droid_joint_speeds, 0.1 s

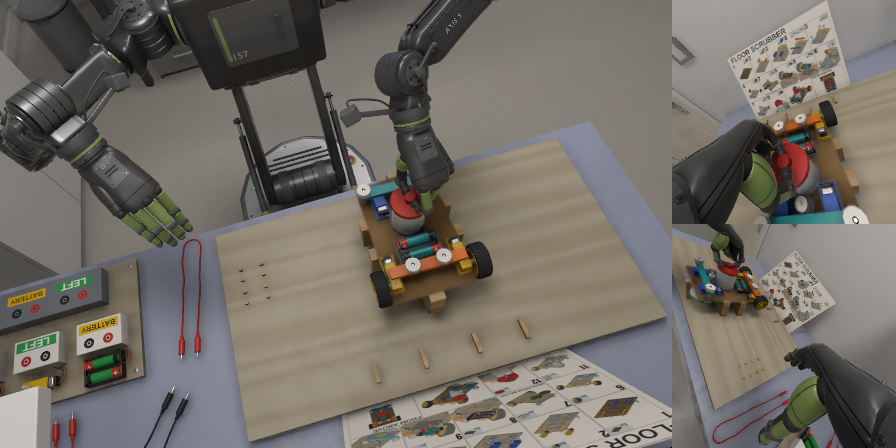R joints 82 51 -43 103 85 -95 13, 479 -228 1071, 0 0 -100, 82 57 0, 96, tips 15 -12 123, 21 106 124, 4 106 125, -13 107 122, -28 104 102. L joints 122 45 -115 106 74 -64 84, 551 184 988, 7 -16 -98, -97 -25 -3, 7, tips 17 -31 107, 19 -60 109, 7 -45 63, -11 -43 56, -22 -41 51. Torso joints 328. Base. Camera 930 26 1712, -46 2 -89, 26 96 -11

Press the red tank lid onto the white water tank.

[0.00, 0.00, 0.00, 0.00, 0.00, 0.00, 0.00, 0.00, 0.000, 0.000, 0.000, 0.000, 0.000, 0.000, 0.000, 0.000, 0.000, 0.000, 0.000, 0.000, 0.000, 0.000, 0.000, -0.04, 0.00, -0.01, 0.02, -0.05, 0.02, 0.05, 1.00, 0.000, 0.000, 0.000, 0.000, 0.000, 0.000, 0.000, 0.000, 0.000, 0.000, 0.000, 0.000, 0.000, 0.000, 0.000, 0.000, 0.000, 0.000, 0.00]
